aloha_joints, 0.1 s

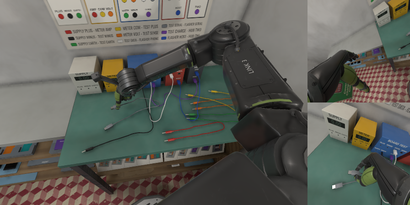R joints 96 35 -115 105 -125 58 -61, 523 -97 86, -1 37 -93, 89 -42 -18, 3, tips 13 32 124, 18 55 125, 6 44 64, -10 41 58, -21 41 52. L joints 111 96 -87 142 81 -81 46, 332 327 259, 0 0 -100, -100 0 0, 96, tips 15 12 123, 21 -106 124, 4 -106 125, -13 -107 122, -28 -104 102. Torso joints 463. Base. Head -29 49. Camera 89 -37 578, 57 -32 -76, -49 -87 0
[1.938, 1.681, -1.519, 2.474, 1.414, -1.405, 0.808, 1.00, 0.015, 0.012, 0.123, 0.021, -0.106, 0.124, 0.004, -0.106, 0.125, -0.013, -0.107, 0.122, -0.028, -0.104, 0.102, 1.679, 0.608, -2.010, 1.835, -2.180, 1.013, -1.070, 0.03, 0.013, 0.032, 0.124, 0.018, 0.055, 0.125, 0.006, 0.044, 0.064, -0.010, 0.041, 0.058, -0.021, 0.041, 0.052, 0.463, 0.000, 0.000, 0.000, -0.510, 0.864]

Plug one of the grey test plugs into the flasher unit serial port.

[1.952, 1.678, -1.521, 2.473, 1.423, -1.416, 0.808, 1.00, 0.015, 0.012, 0.123, 0.021, -0.106, 0.124, 0.004, -0.106, 0.125, -0.013, -0.107, 0.122, -0.028, -0.104, 0.102, 1.735, 0.655, -1.992, 1.819, -1.975, 1.133, -1.069, 0.00, 0.022, 0.068, 0.108, 0.024, 0.021, 0.105, 0.006, 0.045, 0.062, -0.011, 0.042, 0.056, -0.021, 0.041, 0.051, 0.460, 0.000, 0.000, 0.000, -0.510, 0.864]
